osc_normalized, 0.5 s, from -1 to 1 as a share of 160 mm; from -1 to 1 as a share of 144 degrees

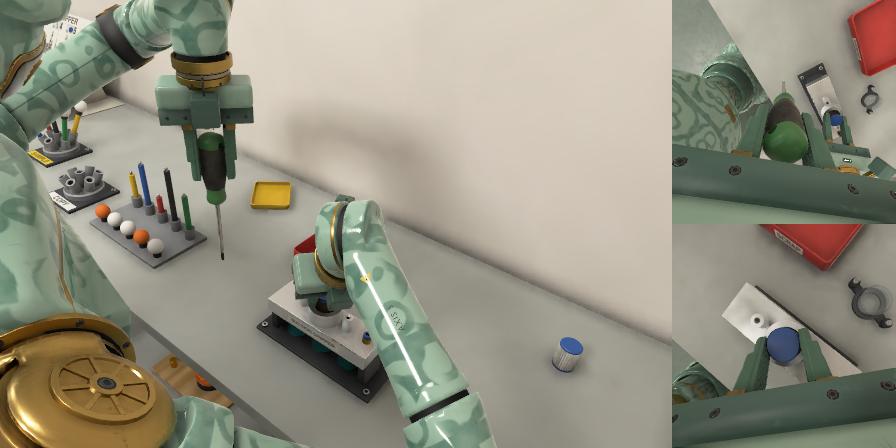R 436 -68 117, 22 42 -88, 87 -48 -1, 33. L 347 71 300, 0 0 -100, 86 -51 0, 33. Base. Camera 80 -455 614, 57 60 -57, 75 -66 5

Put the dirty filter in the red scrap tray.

[-0.003, 0.001, 0.221, 0.000, 0.000, 0.000, 0.55, 0.000, 0.000, 0.000, 0.000, 0.000, 0.000, 1.00, 0.000, 0.000, 0.000]
